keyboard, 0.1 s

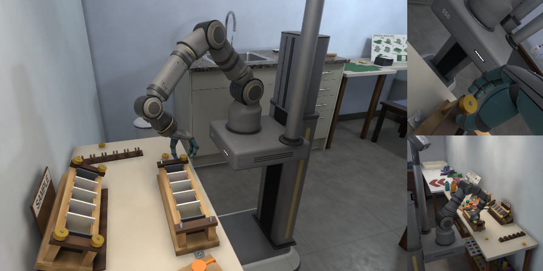R -62 451 759, -1 100 0, 91 1 40, 36, tips 13 15 105, 20 63 105, 5 63 105. Base. Camera 540, 0 44 90, 100 -1 0

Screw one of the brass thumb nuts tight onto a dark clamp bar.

> x3 thumb 0 2 0 index 0 -3 0 middle 0 -3 -1
